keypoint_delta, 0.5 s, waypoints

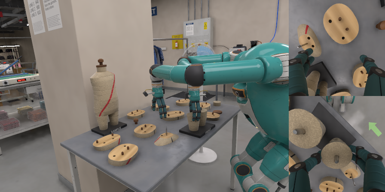R 242 379 989, -1 100 0, 3 0 -100, 60, tips 0 -40 145, 12 36 146, -12 37 147. L 53 360 1040, -1 100 0, -32 0 95, 120, tips 0 69 146, 12 -68 147, -12 -67 147. Base. Camera 1195, -2 24 97, 100 7 0

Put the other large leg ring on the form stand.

R500497500500501516501501483t500490500i500512500m500511500 L499500499500499506503500497i500500500m500500500 B500500500
